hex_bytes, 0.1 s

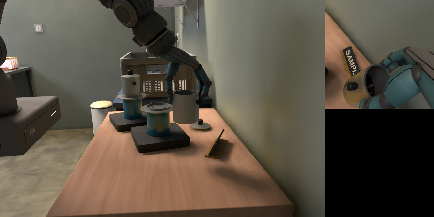R 47 131 559, 0 100 0, 99 0 13, 52, tips 12 6 104, 18 71 105, 3 71 105. Base. Camera 282, -1 27 96, 100 3 0

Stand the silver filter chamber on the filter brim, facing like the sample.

8AF7A17C77F080A8DC896800800800800800800800800800800800800
